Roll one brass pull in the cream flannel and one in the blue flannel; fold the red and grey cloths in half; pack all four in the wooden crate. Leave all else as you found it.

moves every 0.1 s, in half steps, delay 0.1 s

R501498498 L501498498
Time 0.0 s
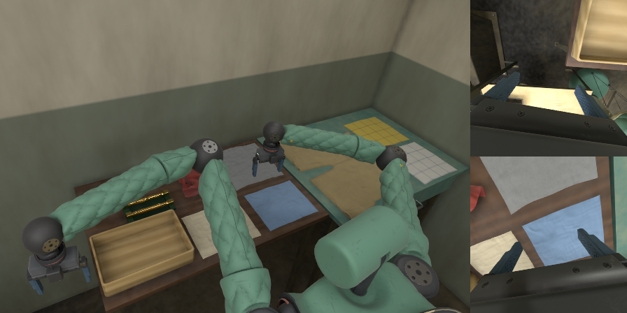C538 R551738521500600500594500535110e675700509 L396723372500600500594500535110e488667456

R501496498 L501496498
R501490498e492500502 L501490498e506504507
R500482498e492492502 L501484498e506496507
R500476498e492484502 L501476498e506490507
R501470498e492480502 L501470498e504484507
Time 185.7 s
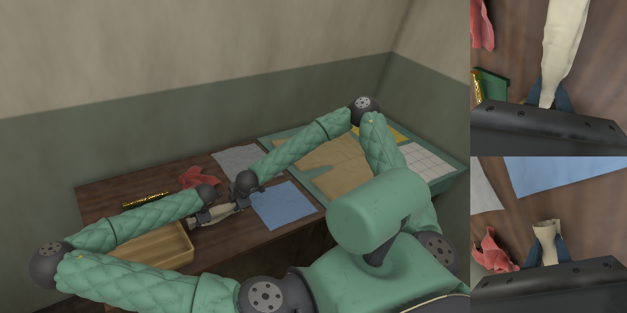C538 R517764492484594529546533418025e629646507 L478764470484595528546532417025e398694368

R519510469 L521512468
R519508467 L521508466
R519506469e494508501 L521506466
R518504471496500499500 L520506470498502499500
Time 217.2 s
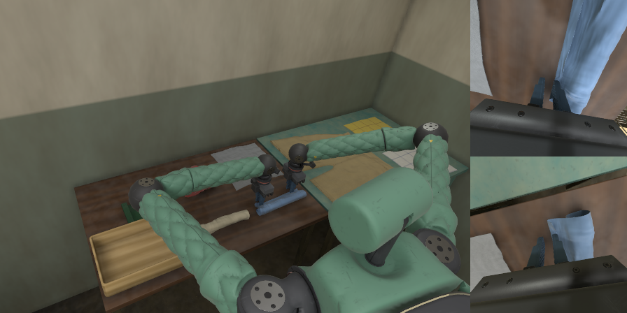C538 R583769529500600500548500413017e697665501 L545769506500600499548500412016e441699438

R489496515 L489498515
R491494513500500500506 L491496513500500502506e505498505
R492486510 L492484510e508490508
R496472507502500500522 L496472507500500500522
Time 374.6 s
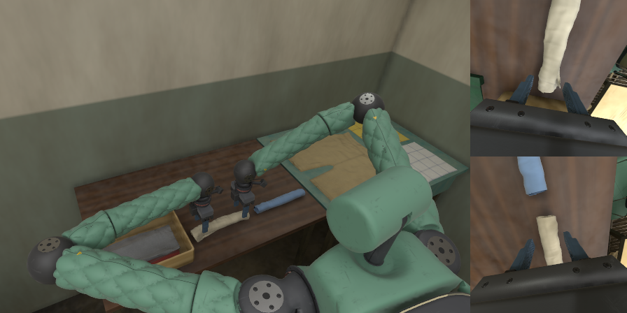C538 R523757481500600500548500412059e631642506 L484757459500600500548500412059e398690369

R502524500 L502524500
R501530498 L504530499
R503528497 L503526497
R503524497 L503522497
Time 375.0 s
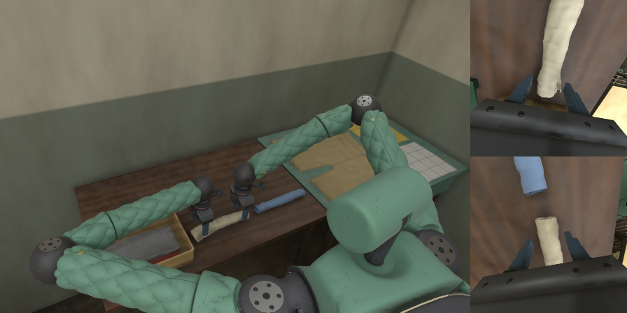C538 R522762481500600500548500412062e630644507 L484762459500600499548500412062e398691369

R503520497e487518505 L503520497
R502516500e486514503 L504516499
R502514500 L502514500
R501512498 L502512500
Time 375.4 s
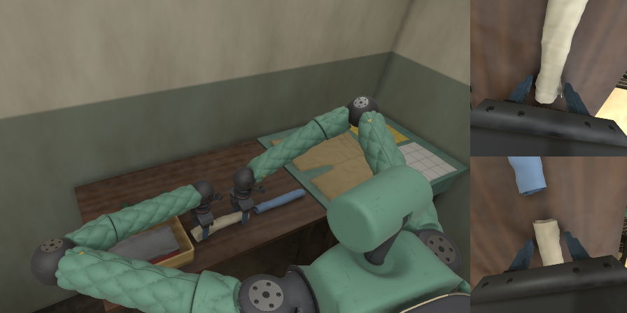C538 R523767481500600500548500412062e628646508 L484766459500600500548500412062e399692370

R501508498 L502508500
hold
hold
R504496499500500502492 L502496500500500500492
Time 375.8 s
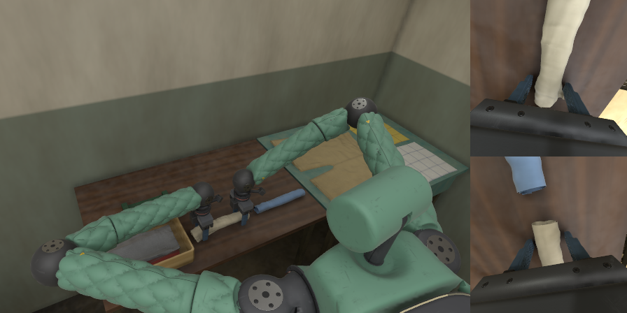C538 R523769481500600500548500412062e627648508 L484769459500600500548500412062e399694370

hold
R502498500
hold
R501498498500500500491 L501498498500500502491
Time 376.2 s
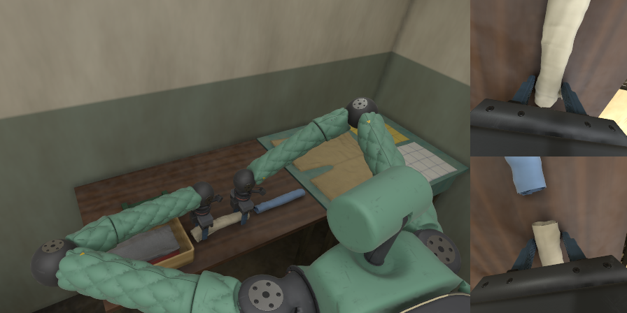C538 R523769481499600501548501412054e628648508 L484768459500600500548500412054e399694370

hold
hold
hold
R502498500500500500491 L502496500500500500491
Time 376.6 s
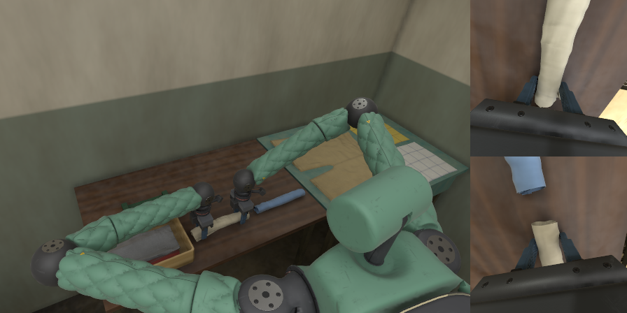C538 R523769481500600501548501412045e628648508 L484769459499600500548500412045e399694370

hold
hold
hold
R502496500500500500490 L502498500500500500490
hold
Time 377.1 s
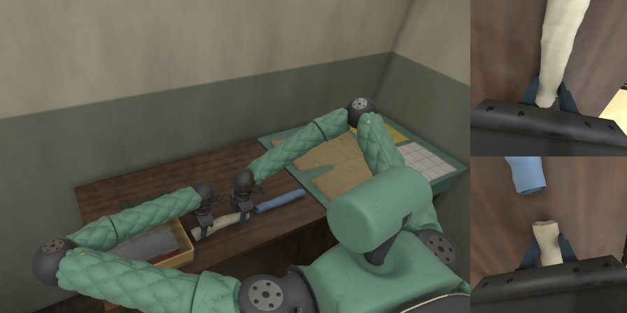C538 R523769481500600500548501412036e628648508 L484768459499600500548500412036e399694370

hold
hold
R502498500500500500490 L504498499500500500490
R502498500500500500490
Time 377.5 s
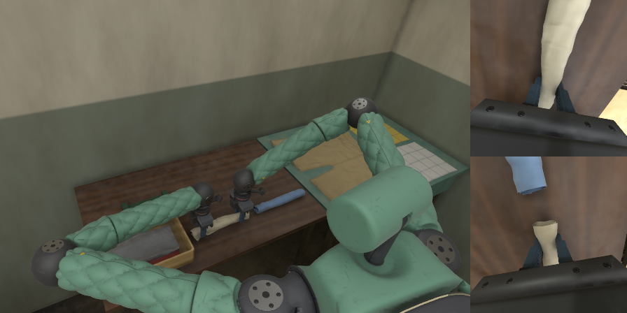C538 R523769481500600500548500413025e628648508 L484768459500600499548500412026e399694370

R503496497500500500490
R503496497500500500490 L502498500
R501498498500500500490
hold
hold
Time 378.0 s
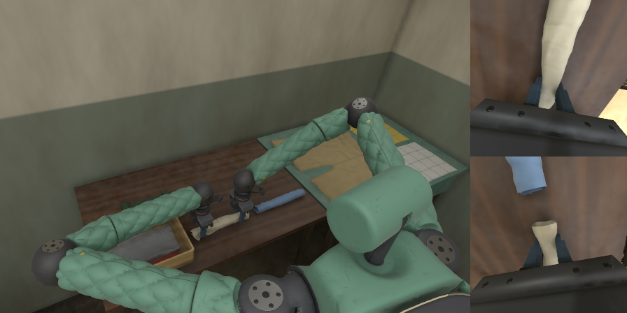C538 R523769481500600501549501413025e628648508 L484768459500600499548499412026e399694370

hold
R502486500 L502486500
R502476500 L502476500
R502468500 L502468500
R503464497 L502464500
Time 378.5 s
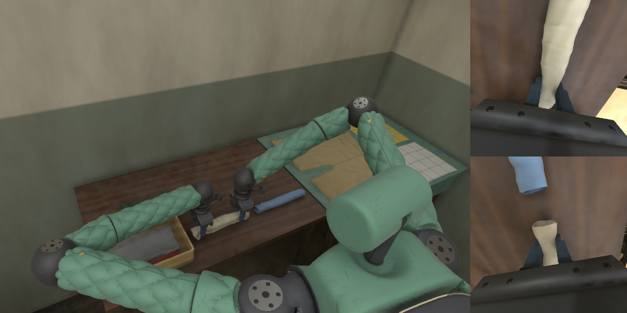C538 R523766481500600501549501413025e628647508 L484766459500600499548499412026e399693370

R502460500 L502460500
R502458500 L502458500502500501500
R500454500 L500454500
R500452498500500502500e502480493 L500452500505500503500
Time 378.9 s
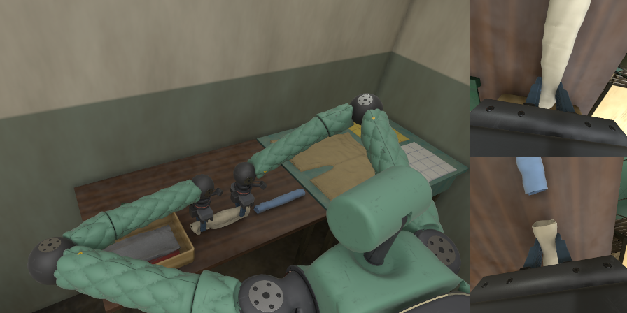C538 R522759481500600501549501413025e630643507 L484759460500600500548500412026e398691369

R496444499502500501500e500474492 L496444499
R493440498502500501500 L493440498505500503500
R491442496502500501500 L491440498505500503500
R488446495502500501500 L489446499505500503500e496480493
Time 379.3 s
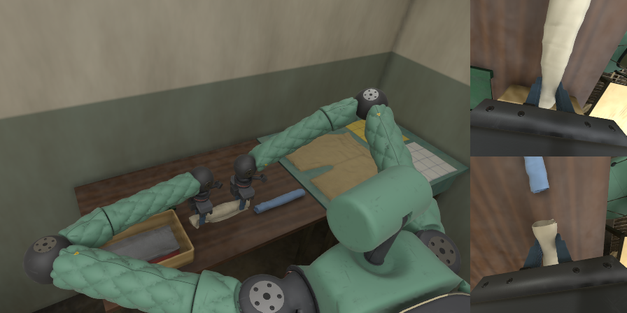C538 R521747481498600504549504413025e632635504 L482747459498600502548503412026e398686366

R486454495502500501500 L487454497505500503500e497484486
R484464494502500501500 L484464496505500503500e496486483
R477474489503500503500 L477474491507500504500
R465480484505500503500 L468480487507500504500
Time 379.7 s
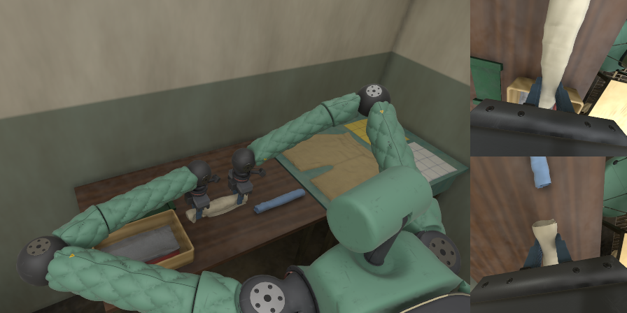C538 R518741480497600506548507413025e632632503 L479741459497600505548505413026e397683363

R451486477505500503500e440496490 L452486479507500504500
R436488473507500502500 L436488475507500504500
R424488467505500505500 L424486469510500506500
R417488465505500505500 L418488467510500506500
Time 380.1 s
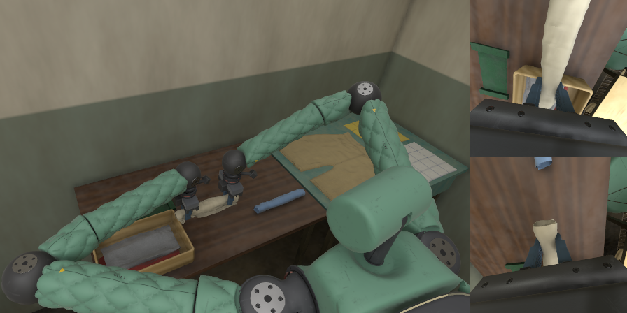C538 R506739476495599511548512413025e622629500 L468738455494599509548511413026e395682352

R415490465505500505500 L416488467509500504500
R413490466507500504500e403508474 L414490468507500504500
R415492465505500505500e405510472 L416490467508500506500
R420492466505500505500 L420492468508500506500
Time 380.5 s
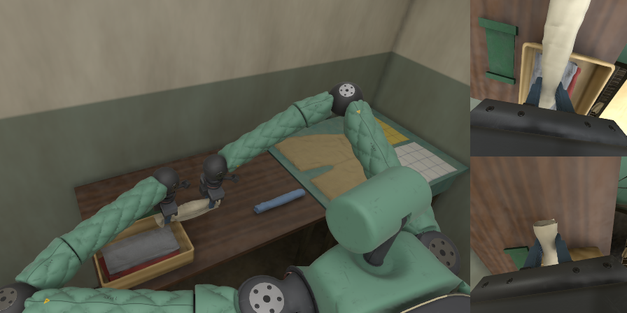C538 R486737469492598516547518414025e600628494 L447737447491599515547517414026e394683327

R425494471505500505500 L425494473509500504500
R425494471505500505500 L425494473509500504500
R423496472505500503500 L423494473507500504500
R423498472505500503500 L423496473508500506500
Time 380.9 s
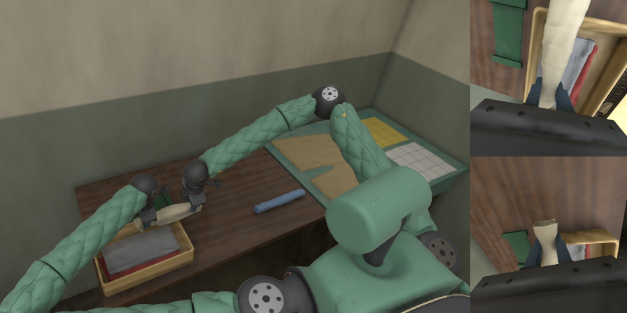C538 R472737464489597520547523415025e589629490 L433737442489598519547522414026e396684315

R423500473505500505500e419520462 L424498475508500506500
R427500473505498505500e423520461 L428498474509500504500
R434498475505498505500e429524464 L435498477507500504500
R441500477505500505500e437528468 L442498481507500504500
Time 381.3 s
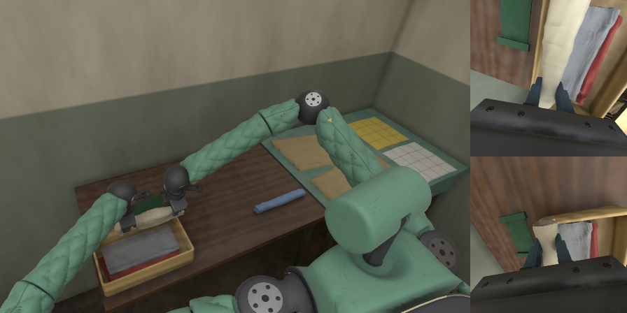C538 R456738458487596524547528416025e574630482 L417738437487596523546527415026e398684302

R455500484505500505500e446526472 L456498488507500504500
R467500490505500503500e457522478 L467500492509500504500
R480502493505498503500e468522485 L480502495507500504500
R486506495 L489504497505500503500
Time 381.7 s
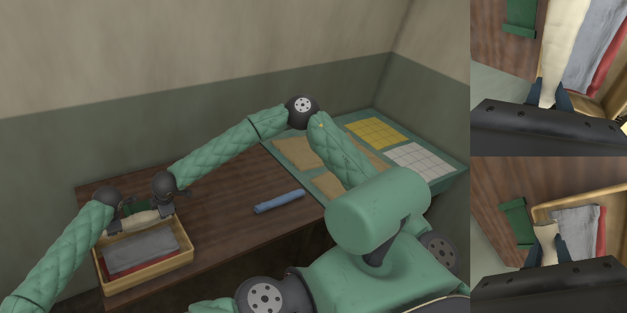C538 R446739456484594529546533417025e564633476 L407739434484595528545532417026e401684294

R491510498502500501500 L494508499505500503500
R493514498502500501500 L494514499505500503500
R495516497 L494518499505500503500
R495520497502500501500 L496518499505500503500
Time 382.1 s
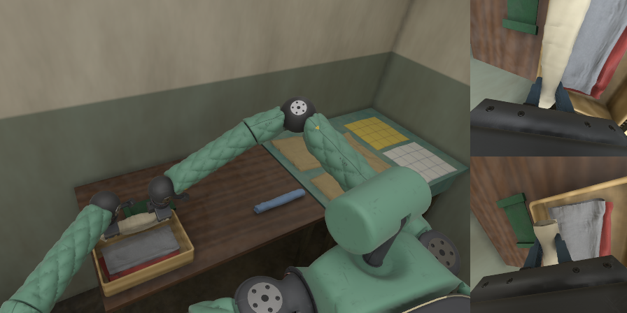C538 R444742455483594531545535418025e562634475 L405742434483594530545534417026e401684293

R498520500502498501500e482534500 L498520500505500503500
R500520500502498501500e485542508 L500520500
R502512500e487538507 L502512501
Re488526503 L502500501502500501500
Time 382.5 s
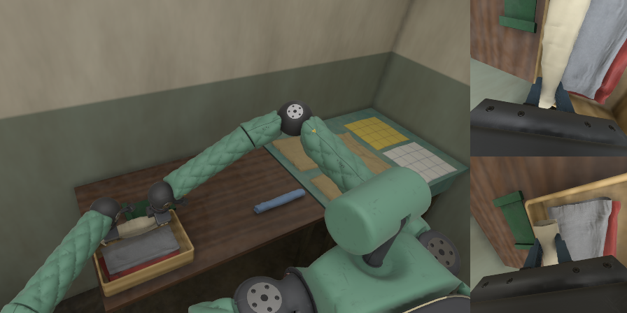C538 R443747456482593533545537419025e560638475 L404747434482593531544536418026e402685292

hold
hold
hold
hold
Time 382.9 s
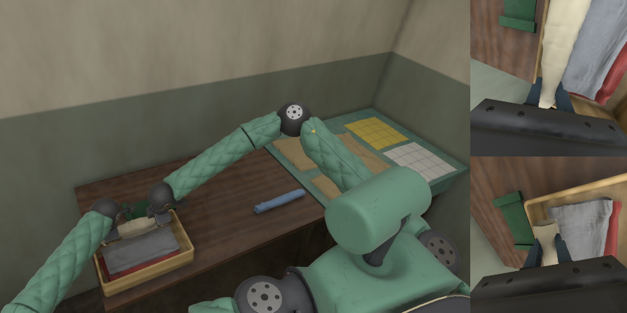C538 R443748456482593533545538419025e560639475 L404747435482593532544537418026e402684292

R502498500 L502496500
R502510500500500500500 L502510501502500501500
R502524501500500502500 L502524501
R500530502e486552510 L500530502505500503500
R502528501500500502500e490568519 L502528501
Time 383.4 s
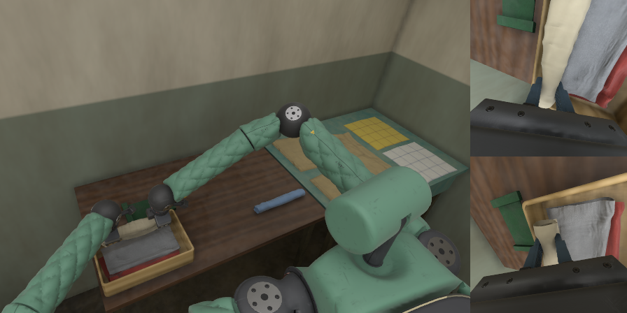C538 R443750456482592534545538419025e560640475 L404750435482593532544537418026e401685292

R504524499e489562515 L504524499
R505520497500500500500e487544505 L505520497
R504518493 L504518493
R506518490 L506518490
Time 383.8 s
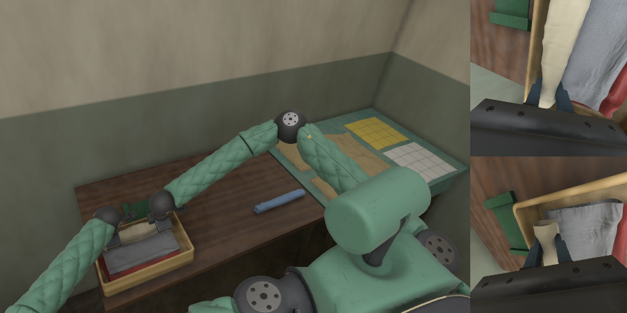C538 R443757457481592534544539420025e559648479 L404757435481592533544538419026e401685293

R507514488496500499500 L508514490498500499500
R509512487491500496500 L509512487495500497500
R509510487488500495500 L509510487493500496500
R511510487488500495500 L509508487491500496500
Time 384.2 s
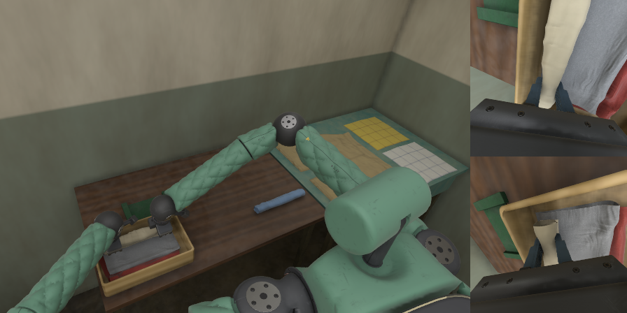C538 R444761454482593532545537419025e559651479 L405761433482593532544536418026e401685292

R511508485488500493500 L509506487488500495500
R511504485485500491500 L509504487488500493500
R509504485484500492500 L509504487488500493500
R509504487484500492500 L509504487488500493500
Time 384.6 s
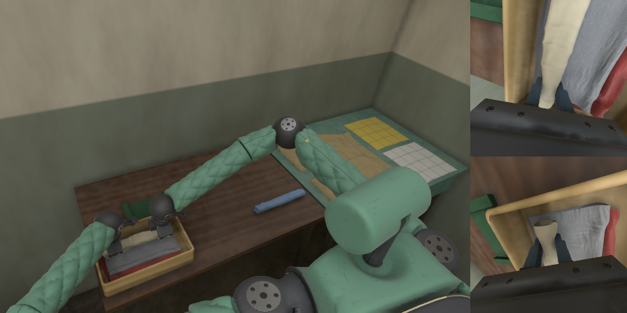C538 R445764452487596523547526416025e560657482 L407764430488597522546526415026e401686295

R506504492488500493500 L508502490488500495500
R505502495490500494500 L505502495493500496500
R503502495493500496500 L503502497495500497500
R503502495493500498500 L503502497495500497500
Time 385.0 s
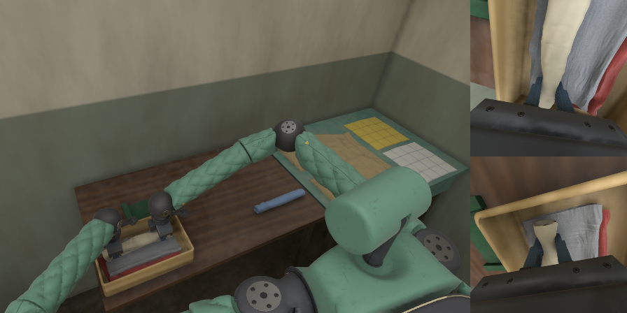C538 R446765450491598516548518414025e560660483 L408765429491598515547518414026e400686297

R505502495493500498500 L503500497493500498500
R505500497493500496500
L504498499498500499500
L501496498500500500500
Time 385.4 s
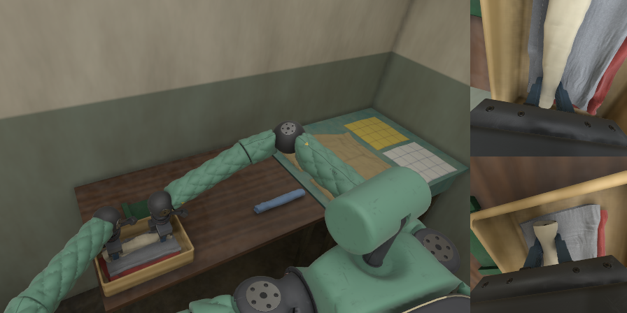C538 R446766450494599512548513413025e561662483 L408766429493599511547513413026e399686299

R503498497498500500500
hold
hold
hold
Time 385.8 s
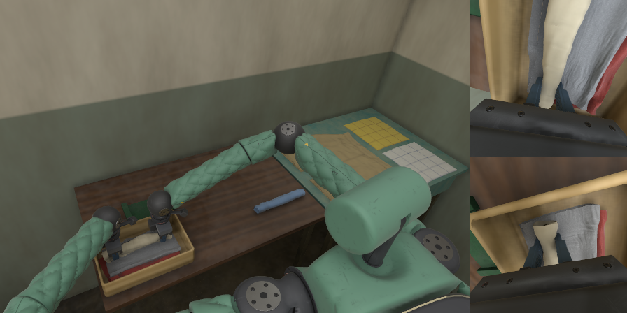C538 R446766450494599511548513413025e561663484 L408766428494599510548512413026e399686299

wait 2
R502496500500500498510 L502496500500500500510
R502494500498500499509 L502494500498500500508
L502492500498500500500
R504494499496500499506 L504492499498500499506
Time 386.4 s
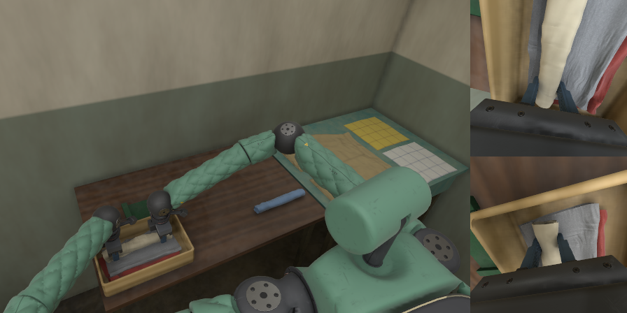C538 R446766450494599511548512413035e561663484 L408766428494599509548511413035e399686300

R503494497 L504492499
R501492498498500499513 L504494499498500499514
R501492498498500499500 L502494500498500499500
R502494500496500499507 L502494500498500499506
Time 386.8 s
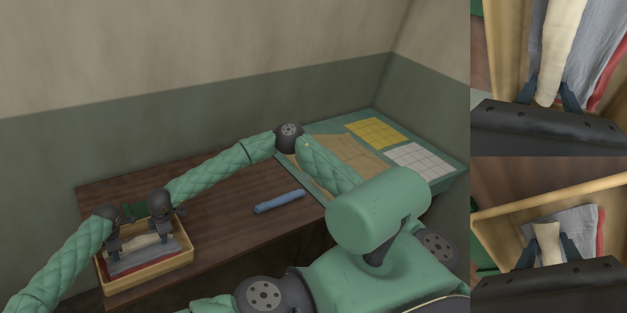C538 R446765450495599509548510413047e561664484 L408765428495600508548509413048e399686300

R504494499496500499500 L504492499498500499500
R504490499497500497500 L504488499496500499500
R503480497497500497500 L503480497496500499500
R503470497498500499504 L503470497496500499504
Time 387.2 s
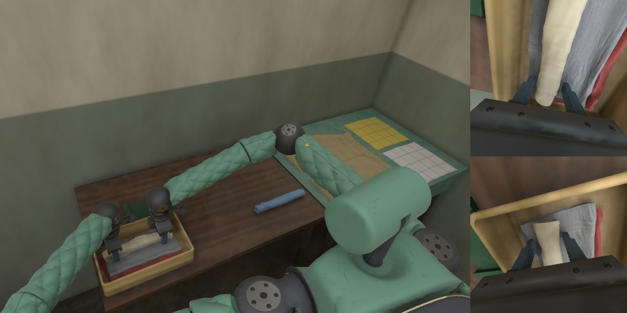C538 R447764450497600506548507413054e561665484 L408764428496600505548506412054e399686301

R503460497496500499500 L503460497497500497500
R503454497 L504454499497500497500
R504452499498500499500 L504450499498500499500
R507454496498500499500 L506454499498500499500
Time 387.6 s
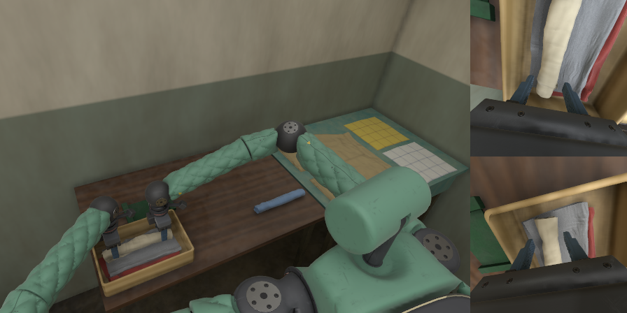C538 R447756449498600504549504413058e563661485 L408756428498600503548503412058e399686302

R509454496498500499500 L510456498498500499500
R512454497498500499500 L512454497498500499500
R514456499498500499500 L514454499498500499500
R514456499498500499500 L514456499498500499500
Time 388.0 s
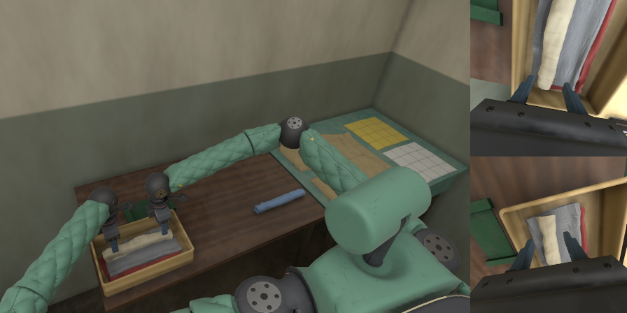C538 R448749449499600502549502413058e565658486 L409749428499600501548501412058e399685302

R510470500 L510470500
L506486499498500500500
R501498498
hold
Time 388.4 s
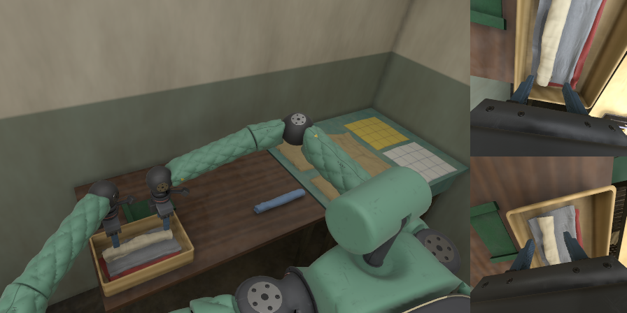C538 R450743449500600501549501413058e567655486 L411743428500600500548500412058e398685302

hold
hold
R527494510e512498507 L527494510
R550492521 L550492521
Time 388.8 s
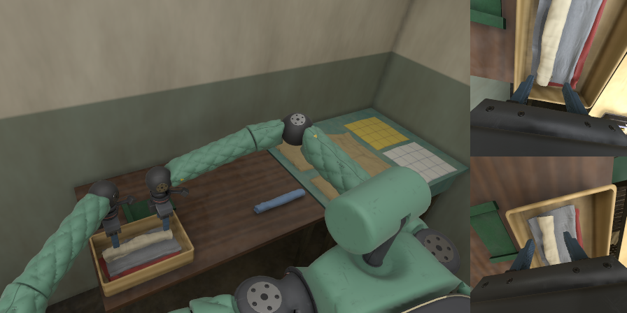C538 R449743449500600501549501413058e567655486 L411743428500600499548500412058e398685302

R565492531 L565490529
R565494529e521508518 L565490529e490494550
R565494529e548502529 L565492531
R564492527e550502529 L569490530
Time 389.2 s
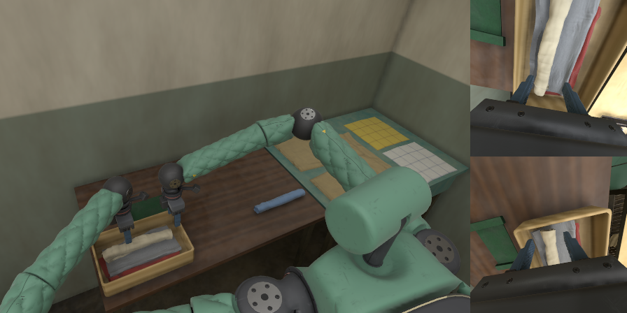C538 R460743454500600501549501413058e577652492 L421743433499600499548500412058e397685309

R569492530e555498530 L574490533
R570496532e554500526 L569496530
R572494532 L570494532
R572496532500500498503 L572496532500500500503
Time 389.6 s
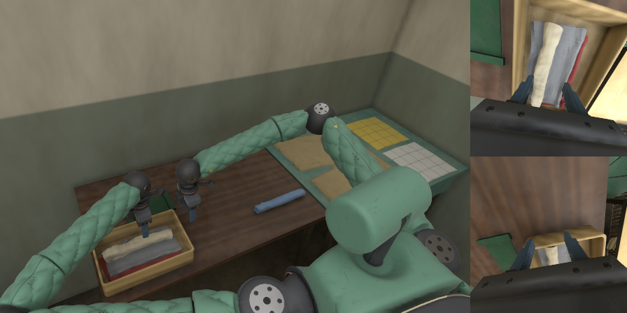C538 R474742461499600501549501413058e590649498 L435741439499600499548500412058e395682320

R574496533 L574496533
R575496535 L575496535
R577496537 L577496535
R581498538e573502521 L581498538
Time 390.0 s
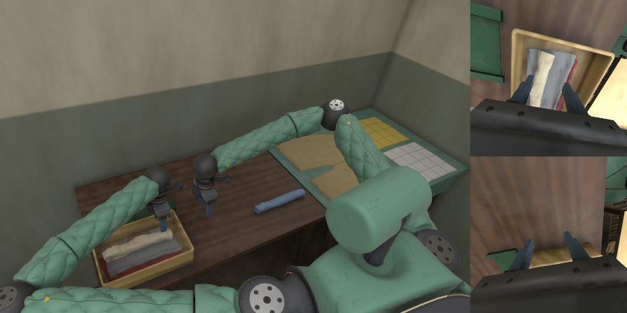C538 R488742468500600501549501413061e604648503 L450741446499600499548500412058e394682334

R589498542e579502520 L589498542
R591498544e585504518 L591498545
R599498550e595506518 L598498548
R601498549e596506513 L600500547
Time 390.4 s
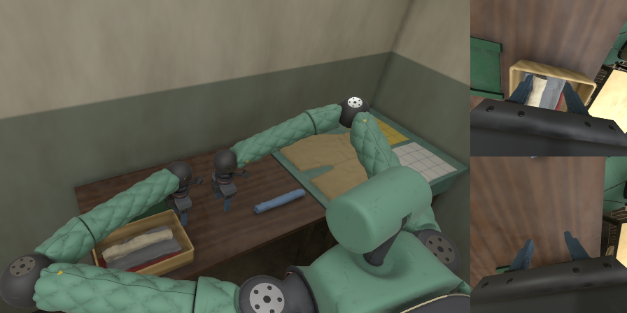C538 R506742476500600501549501413061e622647507 L467742455499600499548500412061e395682353

R601498549e599508511 L603500549
R605500550e605512507 L607502552
R608502554e606514503 L608500554
R606502552e607514498 L607500552
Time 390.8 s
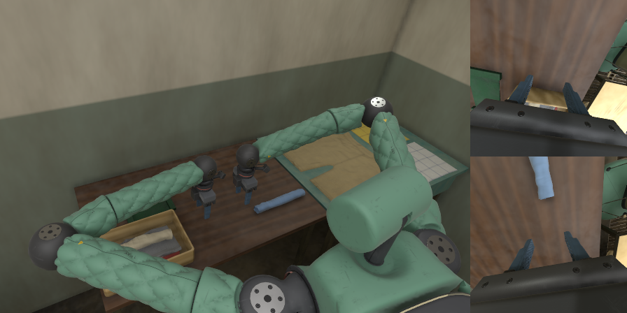C538 R527742487500600501549501413061e645647509 L488742466499600499548500412061e400682377

R603502551e606516495 L605502550
R601500551e600516490 L603502549
R596500548500500500500e596516487 L596502546
R596502546e593518483 L594502547
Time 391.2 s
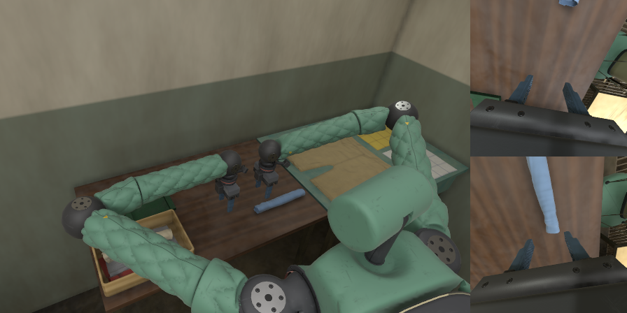C538 R548743498500600501549501413061e667649507 L509743476499600499548500412061e410682400

R591504544e586520483 L591504544
R584504539e574520482 L584504541
R575504537e566522484 L575504537
R568504533e556520484 L568504533
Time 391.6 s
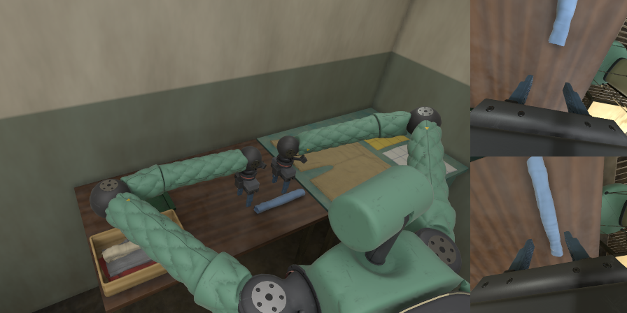C538 R566744507499600500549501413061e687651502 L528744486499600499548500412061e422682419

R556504527e546518487 L556504527
R547504523e532512488 L548506521
R537508518e523514492 L537508518
R530510515 L532512513
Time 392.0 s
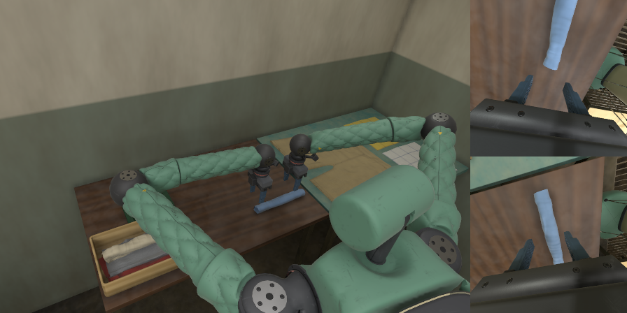C538 R580746514499600500549501413061e700654497 L541746492499600499548500412061e433684431

R530516513 L528518512
R528520512 L528522512
R525526508 L525526510
R520528507 L520528507
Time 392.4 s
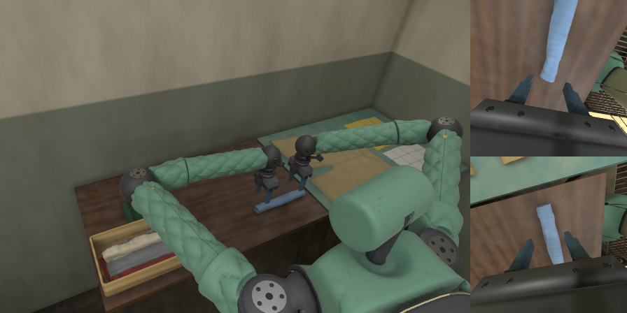C538 R585750517500600500549501413061e704656496 L547750495499600499548500412061e437686435

R516532504 L514532505
R509528504 L511530503
R504516501 L506518501
hold
